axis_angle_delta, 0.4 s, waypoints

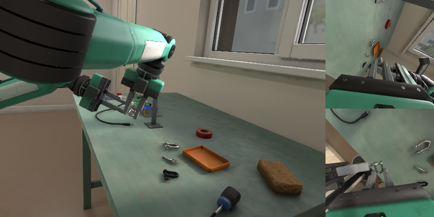R 669 -197 117, -23 23 -95, 67 -67 -32, 23. L 665 -154 124, 65 -66 -36, 43 -7 90, 16. Camera 356 -724 301, 61 75 -26, 78 -62 8

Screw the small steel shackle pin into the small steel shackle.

right position: 0.0 0.0 0.0; gripper: 0.0
left position: 0.0 -0.1 0.0; rotation: -0.66 0.66 0.36 55.8
